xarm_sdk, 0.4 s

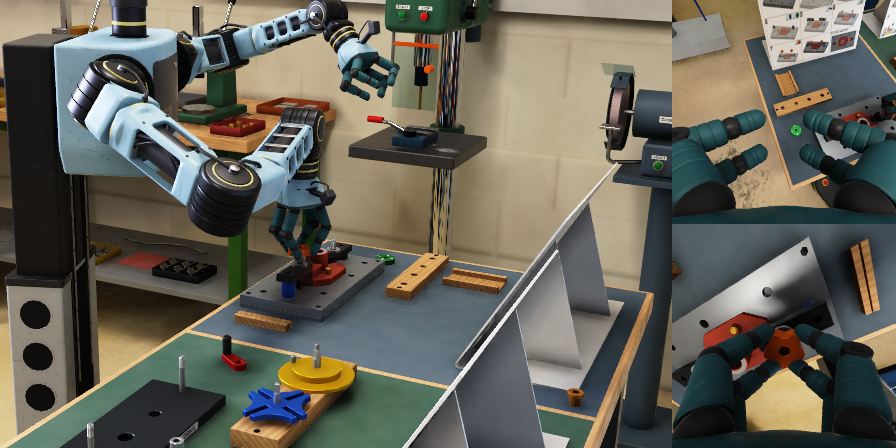R 374 -82 103, 0 0 -100, -75 -66 0, 18, tips 19 -16 129, 19 18 130, -19 11 129, -19 -10 128. L 510 238 331, 56 -49 -67, -65 -76 0, 29, tips 19 23 109, 19 -23 109, -19 -23 109, -19 22 109. Base. Camera 510 -1755 655, -4 96 -29, 100 5 3
right.set_servo_cartesian([373.5, -81.8, 102.5, 179.9, 0.0, -48.5])
right.set_gripper_position(135)
right.move_thumb(19.2, -16.3, 129.2)
right.move_index(18.6, 17.7, 129.9)
right.move_middle(-18.6, 10.8, 128.8)
right.move_ring(-18.6, -10.3, 128.0)
left.set_servo_cartesian([510.3, 237.6, 331.4, 179.9, -48.0, -40.8])
left.set_gripper_position(222)
left.move_thumb(18.5, 22.7, 108.9)
left.move_index(18.6, -22.7, 109.2)
left.move_middle(-18.6, -22.9, 108.7)
left.move_ring(-18.6, 22.4, 109.0)
base.move(0.0, 0.0, 0.0)

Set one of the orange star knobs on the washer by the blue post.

right.set_servo_cartesian([372.9, -82.3, 102.5, 180.2, -0.2, -110.2])
right.set_gripper_position(21)
right.move_thumb(17.9, 10.4, 114.4)
right.move_index(18.6, -23.9, 100.1)
right.move_middle(-17.6, -18.0, 111.0)
right.move_ring(-17.6, 19.1, 108.1)
left.set_servo_cartesian([509.9, 237.3, 331.5, 179.9, -48.0, -40.8])
left.set_gripper_position(221)
left.move_thumb(18.5, 22.1, 108.8)
left.move_index(18.6, -22.9, 109.3)
left.move_middle(-18.6, -23.0, 108.6)
left.move_ring(-18.6, 22.5, 108.9)
